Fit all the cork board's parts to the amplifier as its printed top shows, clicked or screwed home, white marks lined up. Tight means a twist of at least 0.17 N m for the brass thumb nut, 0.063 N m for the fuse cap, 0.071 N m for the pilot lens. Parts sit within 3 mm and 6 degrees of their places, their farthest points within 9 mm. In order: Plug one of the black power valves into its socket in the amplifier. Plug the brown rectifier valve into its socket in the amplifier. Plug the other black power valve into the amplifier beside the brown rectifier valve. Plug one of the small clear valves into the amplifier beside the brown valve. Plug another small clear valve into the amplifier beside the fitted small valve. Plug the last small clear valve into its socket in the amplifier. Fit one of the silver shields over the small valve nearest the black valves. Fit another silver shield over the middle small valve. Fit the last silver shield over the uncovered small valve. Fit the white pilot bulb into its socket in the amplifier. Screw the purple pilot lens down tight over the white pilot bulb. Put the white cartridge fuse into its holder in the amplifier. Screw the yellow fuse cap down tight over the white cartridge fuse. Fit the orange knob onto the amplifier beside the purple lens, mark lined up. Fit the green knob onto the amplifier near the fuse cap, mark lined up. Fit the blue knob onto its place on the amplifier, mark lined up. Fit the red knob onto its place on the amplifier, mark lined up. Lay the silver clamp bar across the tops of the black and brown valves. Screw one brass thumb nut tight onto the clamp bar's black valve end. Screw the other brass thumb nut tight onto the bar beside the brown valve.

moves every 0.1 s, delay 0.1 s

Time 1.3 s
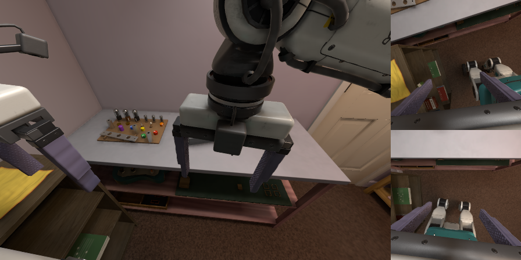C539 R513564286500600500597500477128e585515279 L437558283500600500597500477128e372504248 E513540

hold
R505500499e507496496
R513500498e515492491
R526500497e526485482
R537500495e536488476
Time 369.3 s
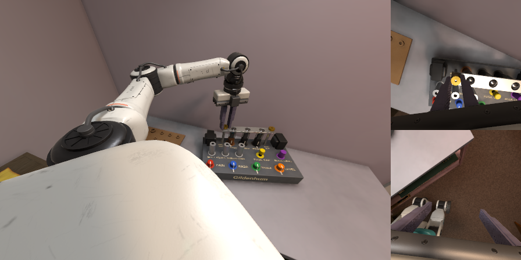C540 R589564201500600500547500412128e589524132 L535595367500600500600500501024e462537356 E562540

L500501500500553500500
L500501500500553499500
L500501500500553499500
L500501500500549500510
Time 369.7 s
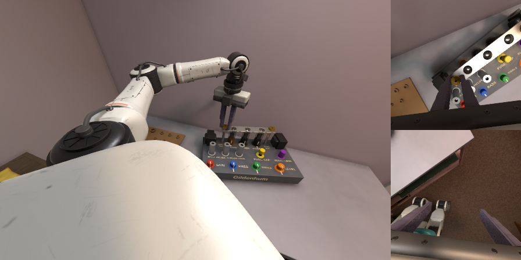C540 R589564201500600500547500412128e589524132 L535595367500600500570500429024e461537356 E562540

L500500500500530500507
L500500500500511500500
hold
hold
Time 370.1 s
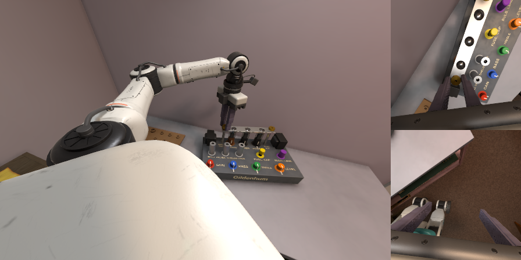C540 R589564201500600500547500412128e589524132 L535595367500600500539500408031e462538356 E562540

hold
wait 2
L500500500500496500500
L500500500500477500500
L500500500500457500500e499498499
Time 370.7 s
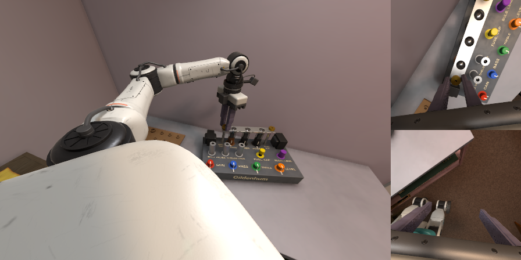C540 R589564201500600500547500412128e589524132 L535595367500600500546500411031e462538356 E562540

L500500500500448500500
L501500500500446500500
L500500500500446500500
L500500500500447500500
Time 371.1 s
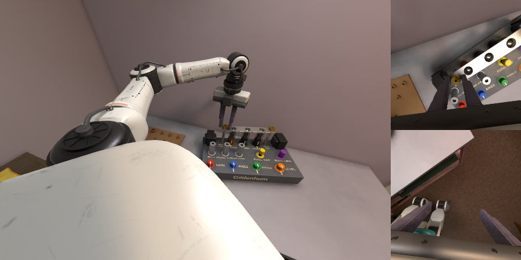C540 R589564201500600500547500412128e589524132 L535595367500600500595500469031e462538356 E562540

L500500500500447500500
L500500500500446500500e499497499
L500500500500446500500
L500500500500446499500
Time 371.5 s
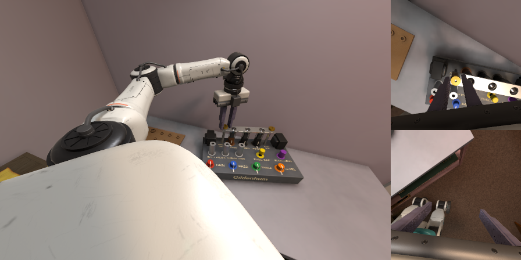C540 R589564201500600500547500412128e589524131 L535595367499600500588500548031e462538356 E562540

L500501500500447499500
L500500500500447500500
L500500500500446500500
L500500500500446500500
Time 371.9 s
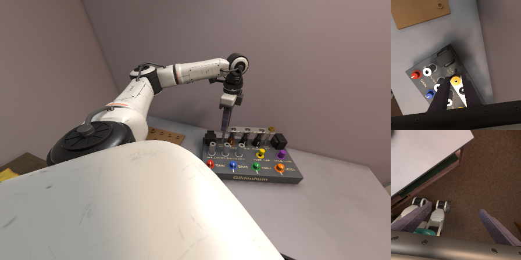C540 R589564201500600500547500412128e589524131 L535595367500600500525500597031e462538356 E562540

Re500501500 L500500500500446500500e499497500
L500500500500447500500
L500499500500447500500
L500500500500446500500
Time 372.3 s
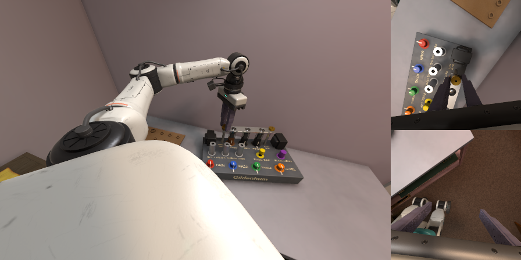C540 R589564201500600500547500412128e589524131 L535595367500600500447500585031e462537356 E562540

L500500500500446500500
L500500500500446500500
L500500500500447500500
L500500500500447500500e499498499
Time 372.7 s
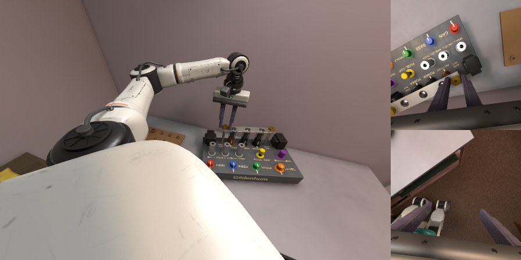C540 R589564201500600500547500412128e589524131 L535595367500600500402500518031e462538356 E562540

L500500500500446500500
L500500500500446500500
L500501500500447500500
L500500500500447500500
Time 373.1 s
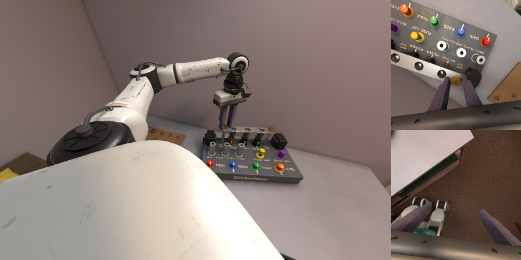C540 R589564201500600500547500412128e589524131 L535595367500600500419500441031e461538356 E562540

L500500500500446500500
L500500500500449500469e500497499
L500500500500467500500
L500499500500486500500
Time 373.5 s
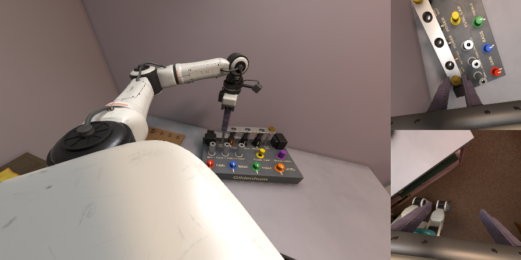C540 R589564201500600500547500412128e589524131 L535595367500600500482500402031e461538356 E562540

hold
hold
hold
hold
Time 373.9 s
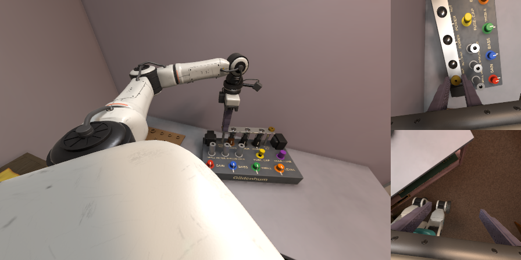C540 R589564201500600500547500412128e589524131 L535595367500600500488500401029e461538356 E562540

hold
hold
L500501500500507500500
L500501500500518500500
L500501500500533500500
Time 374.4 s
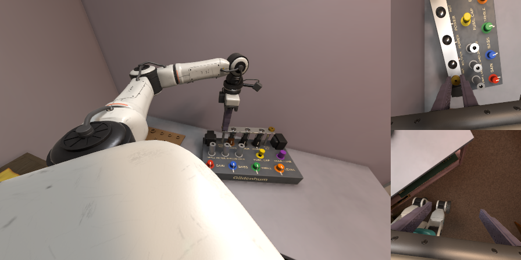C540 R589564201500600500547500412128e589524131 L535595367500600500480500402022e461538356 E562540

L500501500500546500500
L500501500500551500500
L500501500500552500500
L500501500500553500500
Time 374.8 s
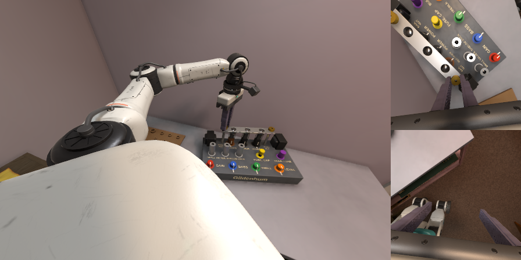C540 R589564201500600500547500412128e589524131 L535595367500600500423500437022e461538356 E562540

L500501500500553500500
Re499500500 L500501500500553500500e499497500
L500501500500553500500
L500501500500552500500
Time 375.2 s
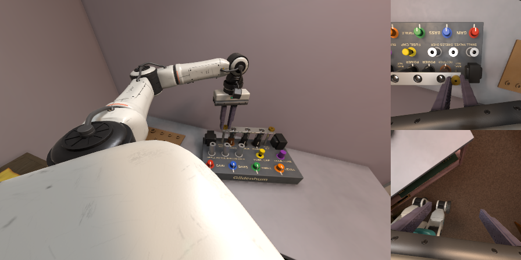C540 R589564201500600500547500412128e589523131 L535594367500600500401500512022e462537356 E562540

L500501500500552500500
L500501500500553500500
L500501500500553500500
L500501500500553500500
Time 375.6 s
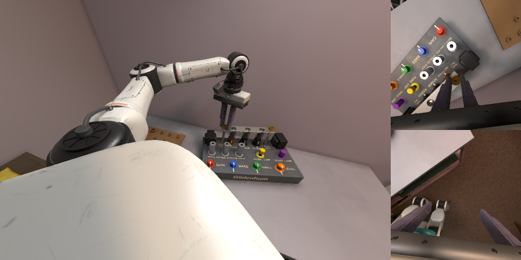C540 R589563201500600500547500412128e589523131 L535594367500600500432500573022e462537356 E562540

L500501500500553500500e498497499
L500501500500553500500
L500501500500553500500
L500501500500553500500
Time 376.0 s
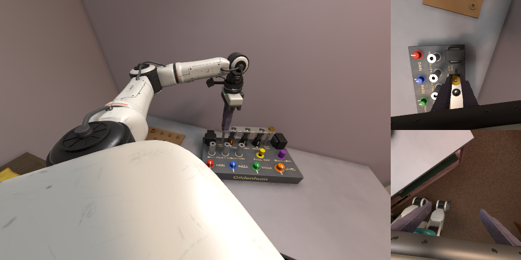C540 R589564201500600500547500412128e589523131 L535595367500600500505500600022e462537356 E562540

L500501500500553500500
L500501500500553500500
L500501500500554500500
L500500500500555500500
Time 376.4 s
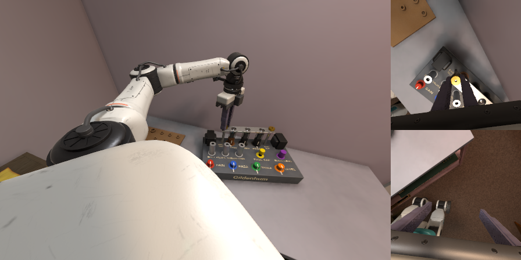C540 R589564201500600500547500412128e589523131 L535595367500600500581500559024e461538356 E562540

L500500500500555500500
Re500500500 L500500500500554500500e499497500
L500500500500553500500
L500500500500554500500
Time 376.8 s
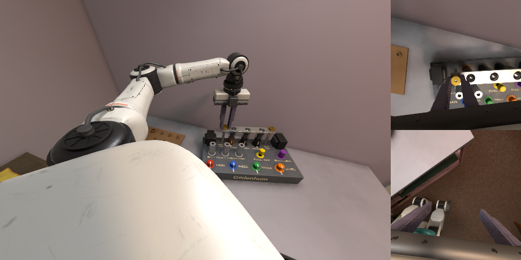C540 R589564201500600500547500412128e589523131 L535595367500600500598500482024e461537356 E562540

L500500500500554500500
L500500500501554500500
L500500500501550500500
L500500500500532500500
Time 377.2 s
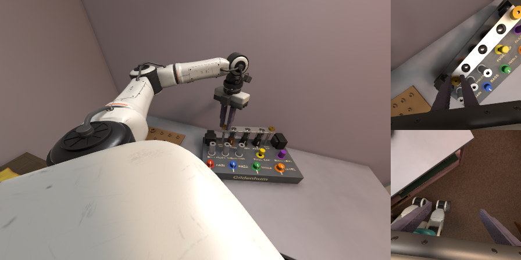C540 R589564201500600500547500412128e589523131 L535595367500600500564500423024e461538356 E562540

hold
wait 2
L500500500500500500510
L500500500500500500507
hold
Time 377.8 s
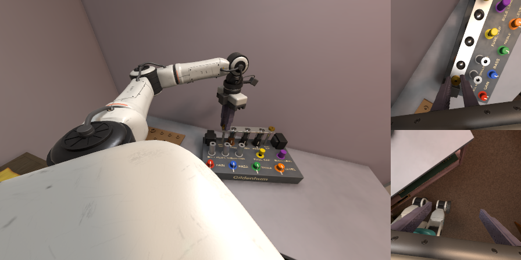C540 R589564201500600500547500412128e589523131 L535595367500600500540500408024e461538356 E562540

hold
hold
hold
hold
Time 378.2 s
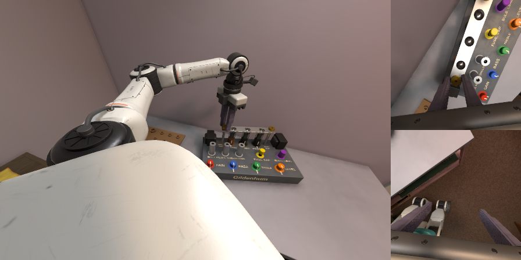C540 R589564201500600500547500412128e589523131 L535595367500600500540500408031e461538356 E562540

hold
L500500500500491500500
L500500500500473500500
L500500500500461500500e501497499
Re501502501 L500500500500458500500
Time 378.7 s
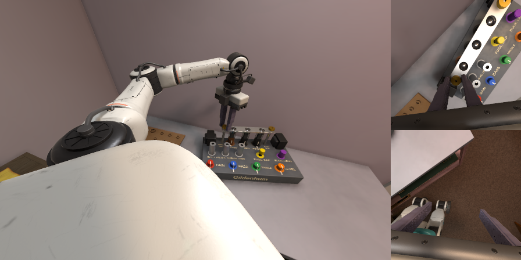C540 R589564201500600500547500412128e589523131 L535595367500600500569500428031e461538356 E562540

L501500500500458500500
L500500500500457500500
L500499500500457500500
L500500500500458500500e499498499
